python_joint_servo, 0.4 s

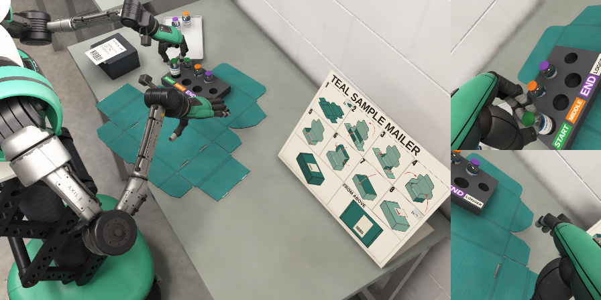R joints 18 47 -27 128 31 -78 35, 437 -178 938, 0 0 -100, 98 18 0, 96, tips 15 -36 106, 21 130 107, 4 130 108, -12 131 104, -30 123 86. L joints 31 30 -36 108 24 -78 29, 512 118 916, 0 1 -100, -98 21 0, 14, tips 15 -30 124, 24 -59 126, 6 -59 124, -10 -42 56, -22 -42 51. Torso joints 317. Base. Camera 81 -966 1947, 30 53 -79, 87 -50 -1
right.servo_j([0.310, 0.828, -0.466, 2.227, 0.544, -1.368, 0.609])
right.gripper.move(0.096)
right.move_thumb(0.015, -0.036, 0.106)
right.move_index(0.021, 0.130, 0.107)
right.move_middle(0.004, 0.130, 0.108)
right.move_ring(-0.012, 0.131, 0.104)
right.move_little(-0.030, 0.123, 0.086)
left.servo_j([0.538, 0.529, -0.629, 1.889, 0.415, -1.360, 0.509])
left.gripper.move(0.014)
left.move_thumb(0.015, -0.030, 0.124)
left.move_index(0.024, -0.059, 0.126)
left.move_middle(0.006, -0.059, 0.124)
left.move_ring(-0.010, -0.042, 0.056)
left.move_little(-0.022, -0.042, 0.051)
torso.move(0.317)
base.move(0.000, 0.000, 0.000)

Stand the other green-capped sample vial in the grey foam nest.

right.move_thumb(0.016, -0.036, 0.106)
right.move_middle(0.004, 0.131, 0.108)
right.move_ring(-0.012, 0.130, 0.105)
right.move_little(-0.031, 0.125, 0.083)
left.servo_j([0.528, 0.525, -0.636, 1.869, 0.404, -1.333, 0.507])
left.gripper.move(0.000)
left.move_thumb(0.017, -0.037, 0.123)
left.move_index(0.023, -0.054, 0.124)
left.move_middle(0.006, -0.057, 0.124)
left.move_ring(-0.010, -0.043, 0.056)
left.move_little(-0.021, -0.041, 0.052)
